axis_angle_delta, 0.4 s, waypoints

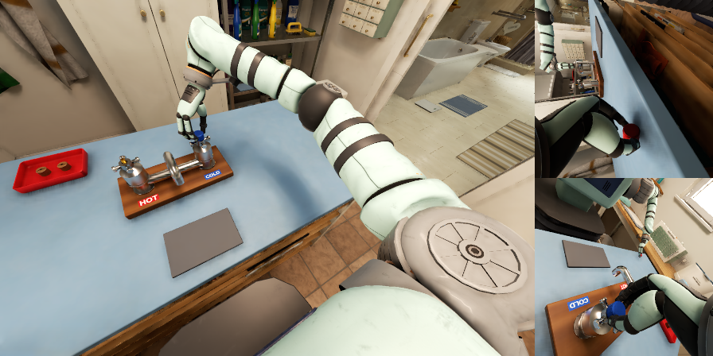R 558 -90 147, 0 0 -100, -50 87 0, 19, tips 14 22 105, 20 54 105, 6 54 105. L 294 419 19, 61 31 -73, -45 89 1, 12, tips 13 -21 104, 13 -55 105, 5 -37 62. Base. Camera 146 -40 467, 50 -36 -79, -49 -87 8

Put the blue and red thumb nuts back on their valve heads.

right position: 0.0 0.0 0.0; gripper: 0.4; thumb: 0.0 1.6 -0.4; index: -0.1 -0.7 -0.2; middle: 0.0 -0.5 -0.2
left position: 0.3 0.1 1.1; gripper: 0.0; thumb: 0.2 -1.9 -0.6; index: 0.3 1.7 -0.6; middle: 0.0 0.0 -0.4
base: 0.0 0.0 0.0
